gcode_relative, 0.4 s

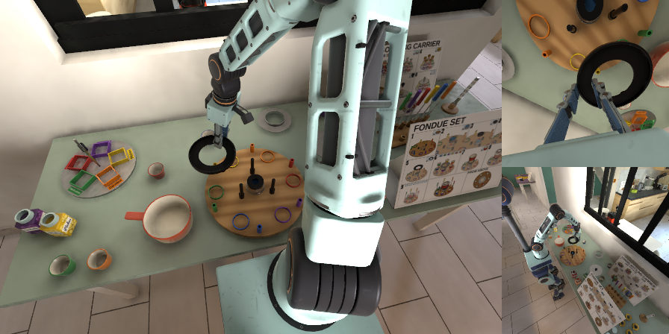R 513 95 164, 11 14 -98, -82 58 -1, 31. Base. Camera -10 119 750, 55 -13 -83, -23 -97 0

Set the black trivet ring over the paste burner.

G91 G1 X-25.7 Y-36.2 Z11.0 A0.1 B-0.1 C16.0 S0.3
